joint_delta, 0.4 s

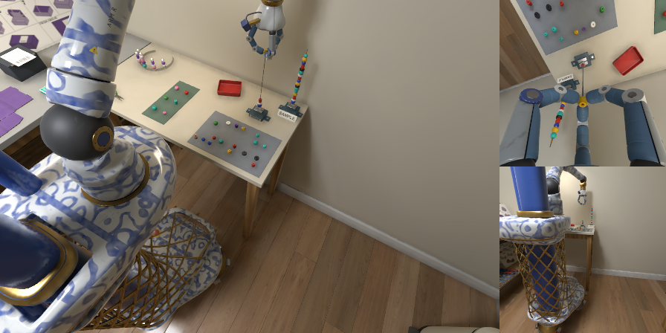R joints -9 43 -42 72 28 75 -72, 593 -140 1043, 0 0 -100, 77 64 0, 12, tips 0 -14 132, 12 7 132, -12 7 132. Torso joints 562. Base. Camera -61 -405 1479, 50 21 -84, 47 -88 6

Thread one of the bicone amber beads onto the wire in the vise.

R500499500498499502501501t500499500i501500500m499500500 B500500500
